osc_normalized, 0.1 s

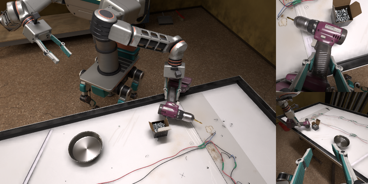R 535 138 303, 10 82 -57, 98 2 19, 66. L 330 621 81, 26 15 -95, 30 -95 -7, 43. Camera 1010 775 844, -60 -31 -74, -46 89 1

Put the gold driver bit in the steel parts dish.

[0.000, 0.000, 0.000, 0.000, 0.000, 0.000, 0.08, -0.001, 0.003, -0.018, 0.009, -0.004, -0.007, 0.54]
